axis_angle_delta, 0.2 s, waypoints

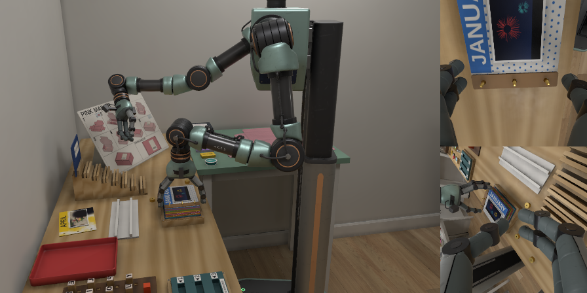R 570 4 210, -34 68 -65, 58 -40 -71, 11, tips 0 -14 146, 12 13 147, -12 14 147. L 342 250 76, 3 -10 -99, -98 -18 -1, 118, tips 0 68 145, 12 -66 147, -12 -66 147. Base. Camera 132 1413 668, 7 -94 -33, -100 -7 -1

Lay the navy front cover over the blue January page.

right position: 0.0 0.0 0.0; rotation: 0.32 -0.95 0.03 0.1; gripper: 1.0; thumb: 0.0 0.1 0.0; index: 0.0 0.0 0.0; middle: 0.0 0.0 0.0
left position: 0.0 0.1 2.1; gripper: 11.8; thumb: 0.0 0.0 0.0; index: 0.0 0.0 0.0; middle: 0.0 -0.1 -0.1
base: 0.0 0.0 0.0
